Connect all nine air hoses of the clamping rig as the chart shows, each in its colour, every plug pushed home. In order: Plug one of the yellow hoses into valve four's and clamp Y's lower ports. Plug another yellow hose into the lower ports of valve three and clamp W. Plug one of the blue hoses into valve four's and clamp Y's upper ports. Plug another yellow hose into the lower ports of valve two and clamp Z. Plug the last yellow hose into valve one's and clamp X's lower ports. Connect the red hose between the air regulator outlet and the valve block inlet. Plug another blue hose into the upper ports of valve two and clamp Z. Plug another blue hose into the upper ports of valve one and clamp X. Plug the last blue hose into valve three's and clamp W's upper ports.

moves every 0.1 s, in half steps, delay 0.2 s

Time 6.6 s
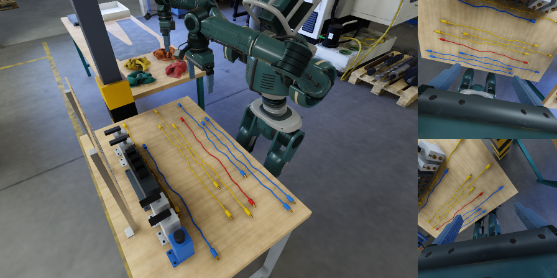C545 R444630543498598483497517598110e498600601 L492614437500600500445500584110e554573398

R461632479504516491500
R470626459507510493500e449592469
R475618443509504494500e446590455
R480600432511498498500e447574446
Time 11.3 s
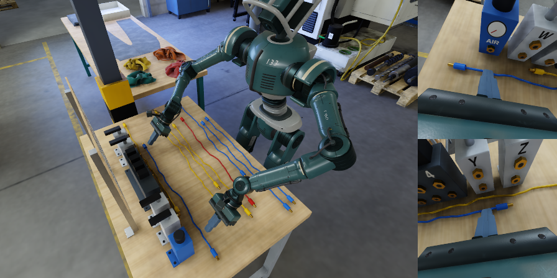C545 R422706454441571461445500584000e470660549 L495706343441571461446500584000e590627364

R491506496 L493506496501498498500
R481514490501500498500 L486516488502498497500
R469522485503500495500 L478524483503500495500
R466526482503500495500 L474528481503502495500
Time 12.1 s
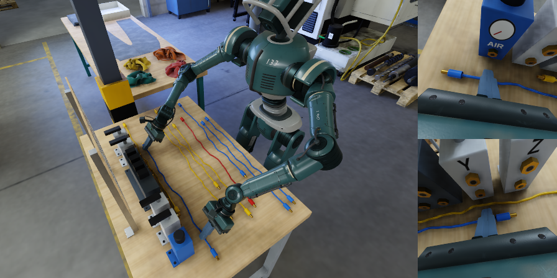C545 R414712451444574463445500584000e470660542 L490713339444574463445500584000e581629365

R501506506 L501508506502500497500
R512502518501500498500 L511502519502500497500
R524500537502500497500 L526498534502500497500
R533500548503500495500 L534498546503500495500
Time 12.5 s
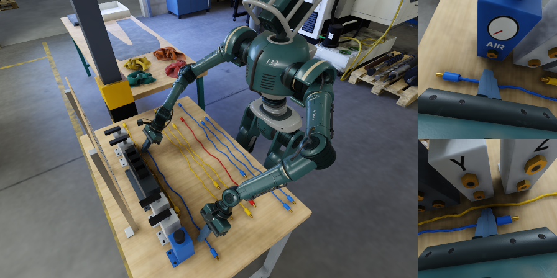C545 R413715451446576464445500583000e469660539 L488715339446576465446500584000e577629366

R538502559504500493500 L539500554504498493500
R541502561505500492500 L538502559504500493500
R540500560505500492500 L538502559504500493500
R539502554504500493500 L537502553504500493500
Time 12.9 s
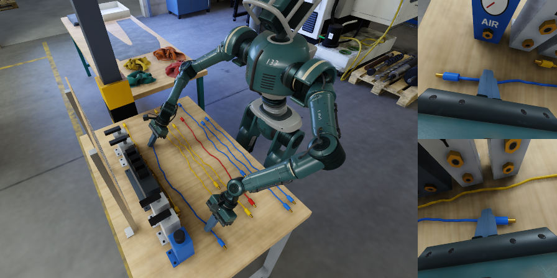C545 R420714461448579466445500583000e470659549 L496715349449579466445500584000e583628365

R527502542503500495500 L527500539
R518502527 L518500527502500497500
R508502513 L508502513
hold
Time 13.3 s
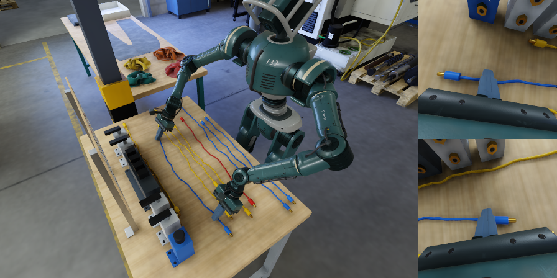C545 R427715471452582468445500583000e472657560 L502715359451581468445500584000e588628364

R500500500
L500500500
R498498499 L500498500
R497488498 L498486499
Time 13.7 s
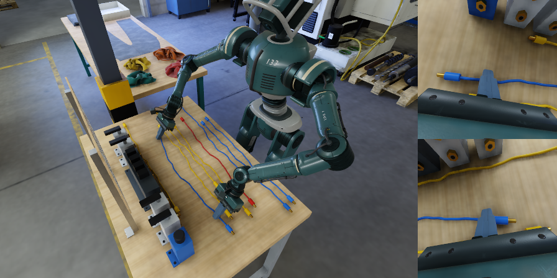C545 R428715472452582468445500583000e472656562 L503715360452582469445500584000e589628364

R494474498 L494474498e498482499
R483458501 L481460504499500502500e491472499
R472454506499500502500 L466454516e480476501
R457464515497500505500 L446462534498500503500e462490506
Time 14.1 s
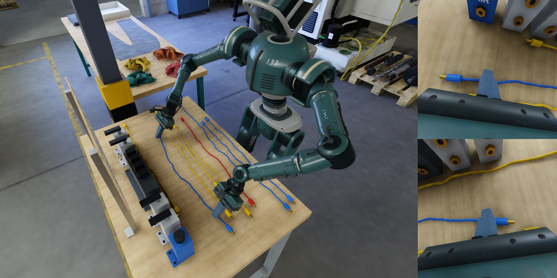C545 R427711472452582468445500583000e471655562 L502711360452582469445500584000e589626364

R447478523496500507500 L432478549496500507500e445504511
R438490529496500507500 L422492561495500508500e425514520
R435496534496502507500 L419496564495500508500e424518524
R435496534495500508500 L418494566496500509500e423518530
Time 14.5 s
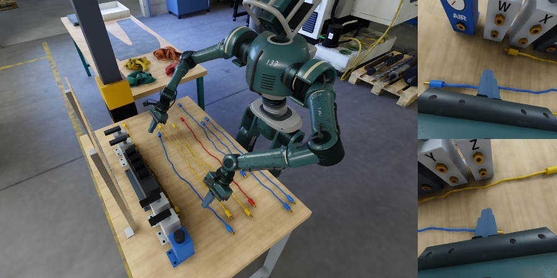C545 R418704475449579467445500583000e470652564 L490705368449579467445500584000e581624365

R436498535495500508500 L420498567496500509500e421520537
R436496535495500508500 L420496567495500508500
R439498531495500508500 L421498565495500508500
R439502527495500508500 L426500554496500507500
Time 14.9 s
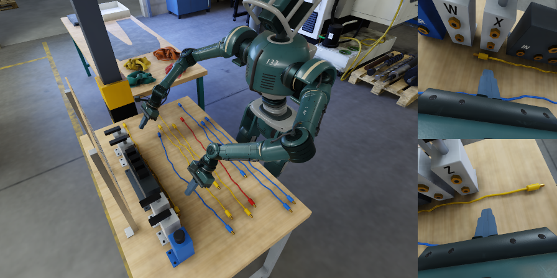C545 R403704484445575464445500584000e471649568 L471704383444575464445500584000e560628374

R446508520496500507500 L436508542497500505500
R460510510 L452510526
R476510501 L471512512
R489506498499502502500 L487506501499500502500
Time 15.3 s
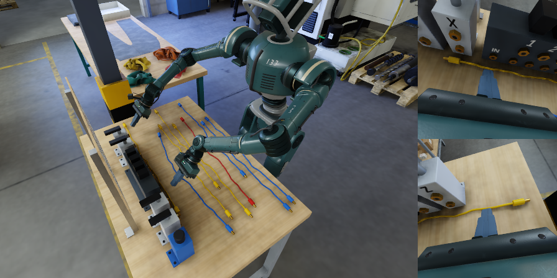C545 R392705488441571461445500583000e470649567 L458705392442571462445500584000e550632381

hold
R500500500
hold
R498502499 L499502497
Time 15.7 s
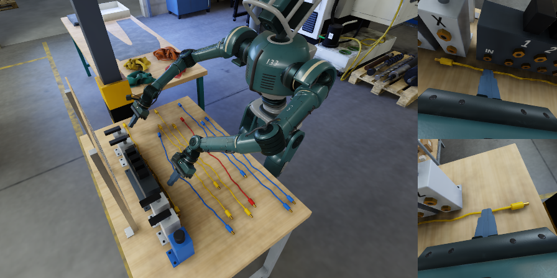C545 R390706488441571461445500584000e470650565 L455706392441571461445500584000e547633384

R493508496 L496508488
R489514491 L494516477
R481524485 L491524466
R477528485 L490530460
R477528485 L486528467
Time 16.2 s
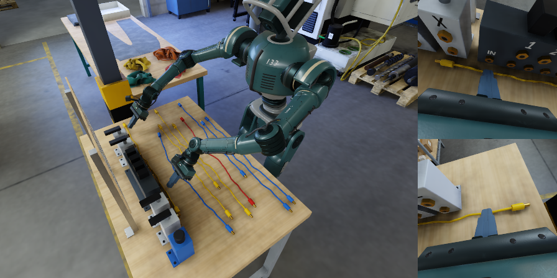C545 R389707487441571461445500584000e470650563 L455708390441571461445500584000e547634384

R480524487 L484524477
R485518490 L486518488
R491514496 L492512495
R502508501501500498500 L502508501
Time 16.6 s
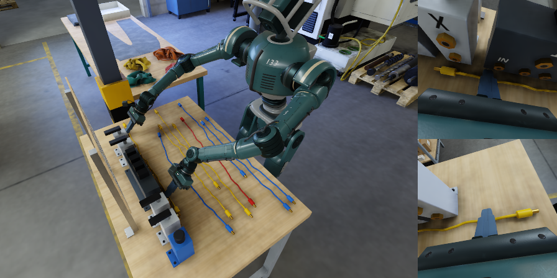C545 R384713483441571461445500584000e468653556 L452713383441571461445500584000e546638386

R512502508 L512502508501500498500
R527500518503500495500 L525500516503500495500
R539500528505500492500 L537500524505500492500
R548500532505500492500 L545500527507500490500
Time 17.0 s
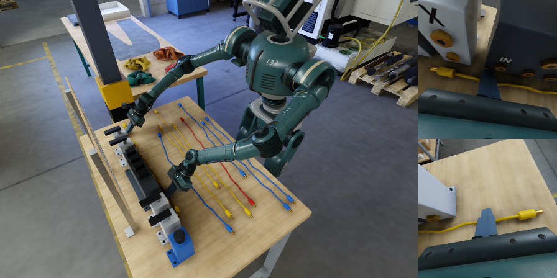C545 R384715483441571462445500584000e468654555 L452715383441571461445500584000e546639387

R550500533505500492500 L546500528507500490500
R548502532507498490500 L546500528505500492500
R543502529507498490500 L542502527505500492500
R533500519504500493500 L530502520504500493500
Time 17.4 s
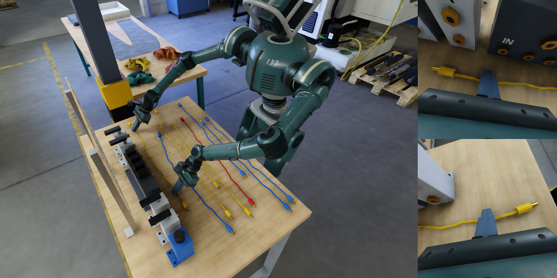C545 R395715491446577465445500584000e471650566 L462715389446577465445500584000e551636382

R521500512 L518500512
R510500507501500498500 L508500505501500498500
hold
hold
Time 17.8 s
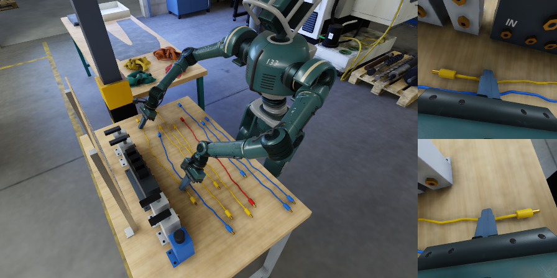C545 R401715494449580467445500584000e472649570 L467715393449580467445500584000e552635380

hold
R498490499500504500525 L500488500500494500525
R496476499501512498500 L499476497501488498500
R494460501501520498500 L499460494501480498500
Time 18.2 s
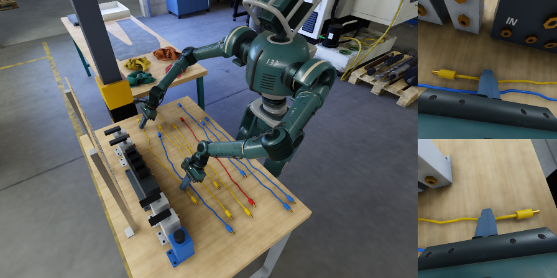C545 R401715495449580467445500584000e472649570 L468715393450580467445500584000e552635380

R493454503501528498500 L500454493501470498500
R494462506501534498500 L503462492501464498500
R495476508502536497500 L507474490501464498500
R495486508502538497500 L509486489502462497500
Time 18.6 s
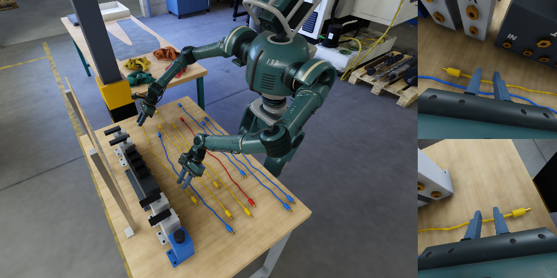C545 R400706495446580476460500592025e471647570 L468707392457581460432500573025e551632381

R496492509499538497500 L508492491504462498500
R497494512499538497500 L510496492503462499500
R497496512502536497500 L511496491501462498500
R497494512502536497500 L511494491501462498500
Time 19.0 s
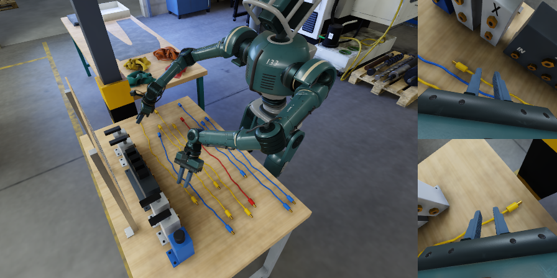C545 R399704497443582492487500599025e470648566 L470704390470582451414500552025e547631384

R498494511499536497500 L510494492503462499500
R497494512499536497500 L509494494503462499500
R498494511499536497500 L511494495503462499500
R500496512501538498500 L512494493503464499500
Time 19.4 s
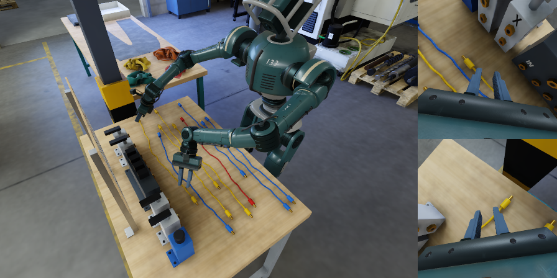C545 R398702500445583507513500599025e468649561 L472703388485583446403500526025e544633387

R500494512501538498500 L512494493503464499500
R501494510499536497500 L512494493503462499500
R498494511499536497500 L511496495503462499500
R500498512499536497500 L509496494503462499500
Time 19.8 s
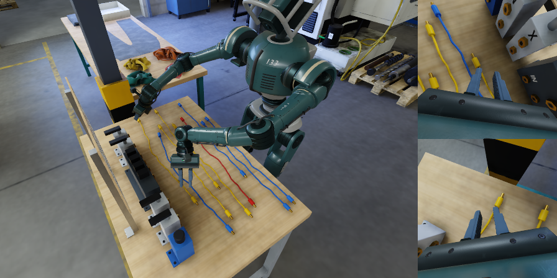C545 R398701502450584521539500592025e467650555 L474702387500584446400500499025e541633391

R499498509499536497500 L508500496504462501500
R501504510499538497500 L509504497503462502500
R502510508497538498500 L509510497502464501500
R500514507498536499500 L508514496502464501500
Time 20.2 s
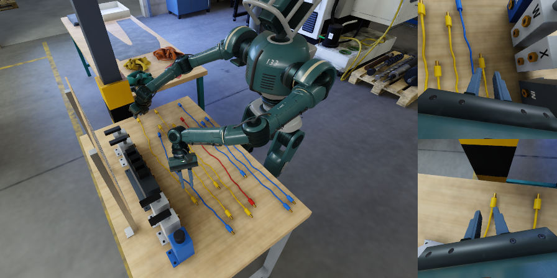C545 R398701504459585533562500578025e465650548 L476701386515586451404500471025e538635395

R500514507498532499500 L507514497502466501500
R499512504498524499500 L507510497502476501500
R501508503498516499500 L504508498502484501500
hold
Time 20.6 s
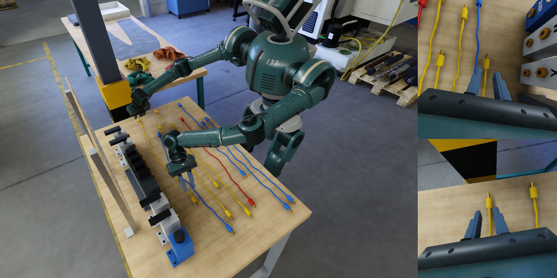C545 R399703506470586540580500560025e465651541 L477704385526586457415500448025e535637400

hold
hold
R497508505502502501500 L502508497500498500500
R495518511502506501500 L504518491
R492530516500508500500 L507530486500496500500
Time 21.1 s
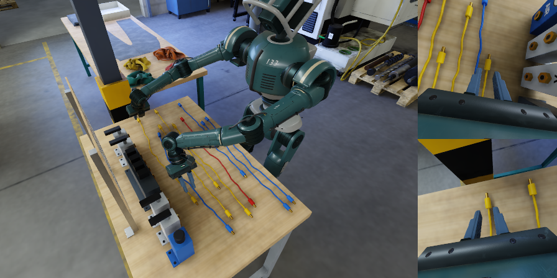C545 R399704506472587541583500556025e465651539 L478704385528587459417500444025e534638401

R488538518500508500500 L509536482
R489536517500506500500 L511536483498498499500
R491532513 L511532483
R494522513 L508524488
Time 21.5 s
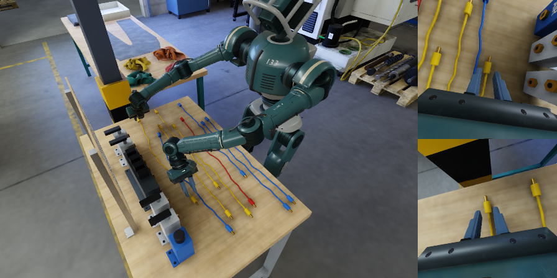C545 R397710509474586543585500552025e465653537 L479710382529587460419500442025e535641402

R495514508 L505516492
R498506503
hold
R500500500500500500475 L500500500502500501475
